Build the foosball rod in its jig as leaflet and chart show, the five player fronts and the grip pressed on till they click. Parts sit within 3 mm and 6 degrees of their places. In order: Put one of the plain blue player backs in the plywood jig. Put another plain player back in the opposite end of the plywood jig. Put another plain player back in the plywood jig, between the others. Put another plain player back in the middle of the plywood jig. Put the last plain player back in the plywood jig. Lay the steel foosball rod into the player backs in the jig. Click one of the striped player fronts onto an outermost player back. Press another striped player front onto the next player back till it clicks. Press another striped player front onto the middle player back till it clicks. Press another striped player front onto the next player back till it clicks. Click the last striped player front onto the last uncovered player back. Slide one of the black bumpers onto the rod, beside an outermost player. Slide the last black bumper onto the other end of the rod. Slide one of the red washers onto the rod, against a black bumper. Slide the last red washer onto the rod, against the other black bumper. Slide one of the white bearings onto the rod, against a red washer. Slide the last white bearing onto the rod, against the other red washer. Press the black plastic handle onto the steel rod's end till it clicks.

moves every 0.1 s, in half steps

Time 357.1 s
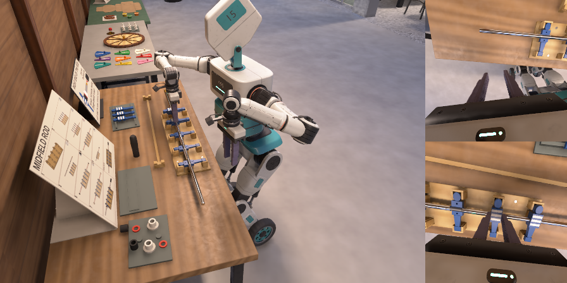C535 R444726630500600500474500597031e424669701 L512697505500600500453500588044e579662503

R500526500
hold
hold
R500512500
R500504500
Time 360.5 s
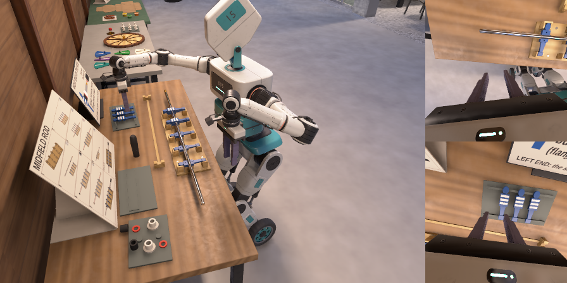C535 R374718648502600500470500595044e424667701 L512697505500600500453500588044e579662503

R441536514501498504500
R473544505
R490530498
R496510499500500502500
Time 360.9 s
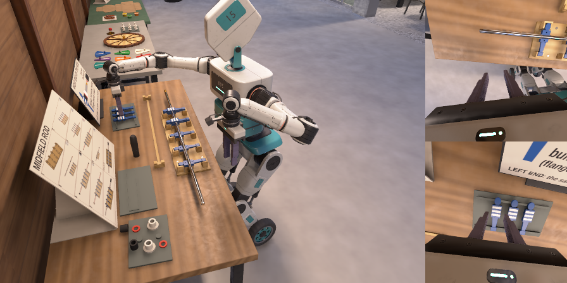C535 R366726650501600501469500595044e423669697 L512697505500600500453500588044e579662503

hold
R500500500
hold
hold
hold
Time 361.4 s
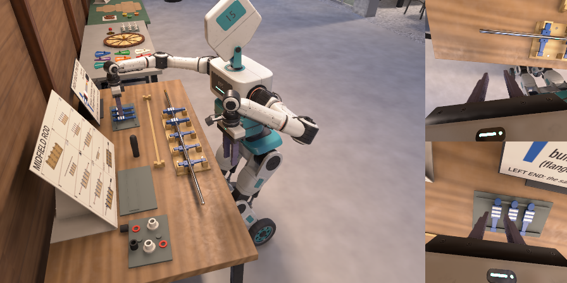C535 R366726650500600500469500595044e423669698 L512697505500600500453500588044e579662503

R500512500
R500524500
R500530500
R500530500
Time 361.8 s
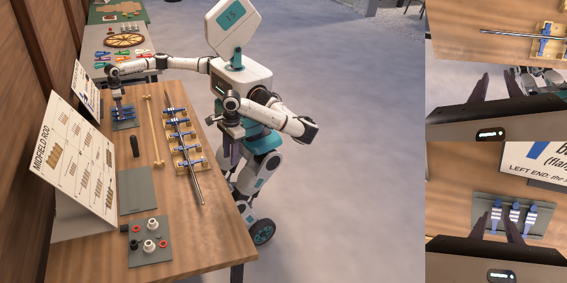C535 R366731650500600501469500595044e423671698 L512697505500600500453500588044e579662503

R500524500
R500518498
R500512498
hold
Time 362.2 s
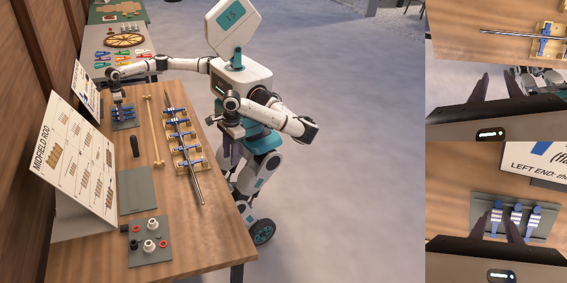C535 R366735650500600501469500595044e423673698 L512697505500600500453500588044e579662503

hold
R500500500498500500460
R500500500500500500460
R500500500500500500460
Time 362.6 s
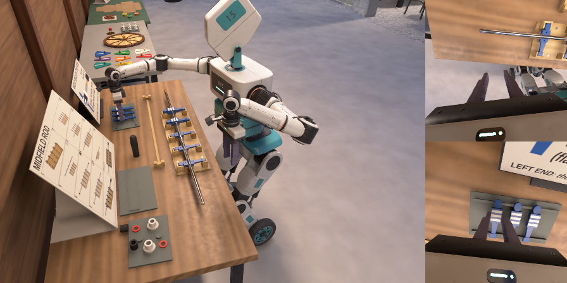C535 R366735650500600500469500595031e423673698 L512697505500600500453500588044e579662503

R500500500500500500469
hold
R500500500
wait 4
R500468500
R502434498
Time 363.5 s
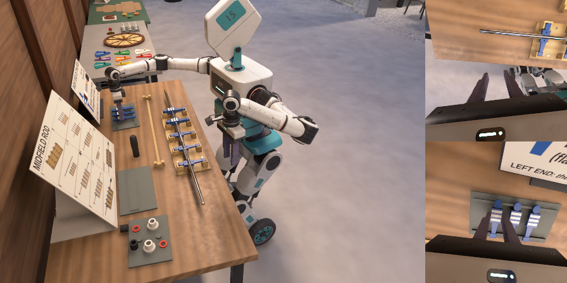C535 R366732650500600500469500595031e423672698 L512697505501600500453500588044e579662503

R518420489
R538426478
R563454464
R583484454500502498500
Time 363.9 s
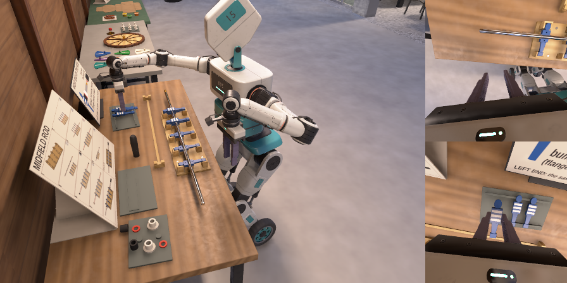C535 R374717645499600500469500595031e423666700 L512697505500600500453500588044e579662503

R592500451e502498511
R592502449498502498500e500496502
R592500447498502498500
R593500445498502498500
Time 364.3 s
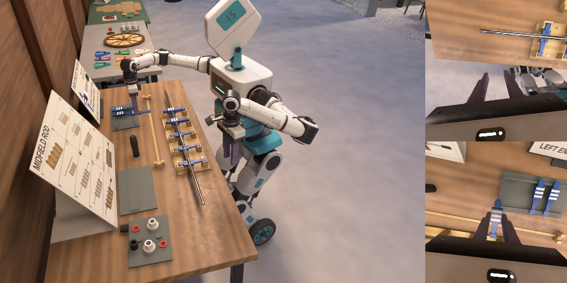C535 R394717634499600500471500596031e424666701 L512697505501600500453500588044e579662503

R593500445500502498500
R592502447500502498500
R592500447
R592500447
